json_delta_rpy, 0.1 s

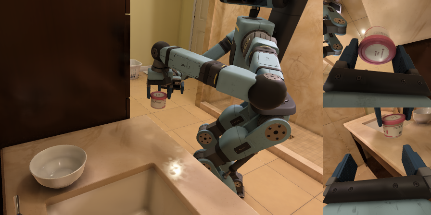R 402 355 995, -19 98 -2, 98 19 2, 94. L 426 508 1021, 0 1 -100, 96 30 0, 71. Camera 244 1368 1396, 17 -88 -44, -97 -22 6

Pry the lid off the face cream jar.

{"right": {"position": {"x": -0.8, "y": 1.2, "z": -0.8}, "rotation": {"roll": 0.1, "pitch": 0.3, "yaw": -0.4}}, "left": {"position": {"x": -8.0, "y": -19.5, "z": 3.1}, "rotation": {"roll": 0.1, "pitch": -0.1, "yaw": -1.5}, "grip": 0.65}}
